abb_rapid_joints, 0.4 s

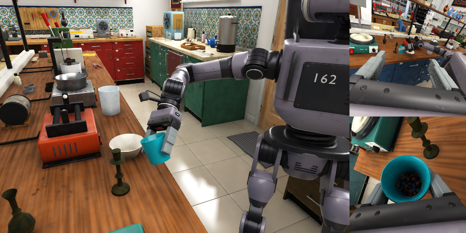R joints -39 71 39 118 -115 45 47, 452 -464 99, 78 7 -62, -25 -88 -41, 75. L joints 49 27 -2 139 -86 77 15, 311 86 375, 24 -97 -10, -96 -24 10, 94. Torso joints 363. Camera 941 -210 457, -84 -34 -42, -38 93 1
T_ROB_R: MoveAbsJ [-38.9,70.9,38.9,118.3,-115.4,45.2,46.5], vmax, fine, tool0;
T_ROB_R: g_MoveTo 75.4;
T_ROB_L: MoveAbsJ [49.2,26.6,-1.6,138.8,-86.4,76.5,14.7], vmax, fine, tool0;
T_ROB_L: g_MoveTo 94.0;
Set_torso [362.6];

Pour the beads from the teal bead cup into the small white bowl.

T_ROB_R: MoveAbsJ [-39.8,69.1,41.2,118.1,-113.6,45.7,45.7], vmax, fine, tool0;
T_ROB_R: g_MoveTo 65.5;
T_ROB_L: MoveAbsJ [49.0,26.6,-1.6,139.0,-86.4,76.5,14.6], vmax, fine, tool0;
